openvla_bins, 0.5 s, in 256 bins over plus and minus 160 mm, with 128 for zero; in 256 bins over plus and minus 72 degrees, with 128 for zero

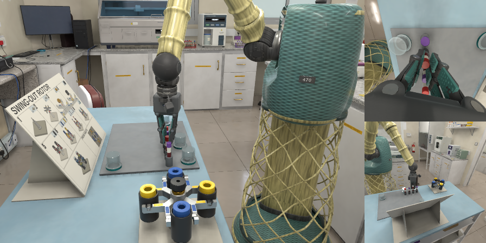R -49 49 910, -1 93 37, -99 -7 15, 15. Camera 475, 1 -93 -37

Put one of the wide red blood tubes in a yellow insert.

128 103 118 128 128 128 0
